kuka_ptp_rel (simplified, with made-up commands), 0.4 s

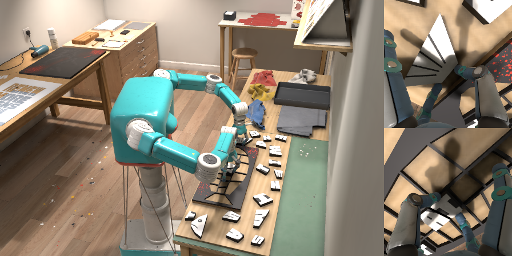R joints 71 39 -72 105 77 -87 -87, 418 -114 49, 0 1 -100, -97 25 0, 40, tips 0 -26 124, 87 0 115, 0 28 123, -91 0 113. L joints 69 38 -68 91 -105 87 46, 476 141 34, 0 0 -100, 94 -33 0, 35, tips 0 24 123, 96 0 108, 0 -24 123, -96 0 108. Torso joints 421. Base. Camera 394 -1546 1212, -9 84 -54, 100 8 -4

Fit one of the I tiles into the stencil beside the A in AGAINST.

R: PTP_REL {A1 0.13, A2 0.04, A3 0.10, A4 0.08, A5 0.16, A6 -0.13, A7 0.05}
R: GRIP(45.2)
R: SET_thumb({thumb_x 0.0, thumb_y -7.2, thumb_z 1.6})
R: SET_middle({middle_x 0.0, middle_y 10.0, middle_z 1.9})
L: PTP_REL {A1 2.76, A2 1.85, A3 2.47, A4 2.70, A5 2.86, A6 3.55, A7 5.48}
L: GRIP(63.9)
L: SET_thumb({thumb_x 0.0, thumb_y 14.5, thumb_z -0.3})
L: SET_middle({middle_x 0.0, middle_y -15.7, middle_z 0.0})
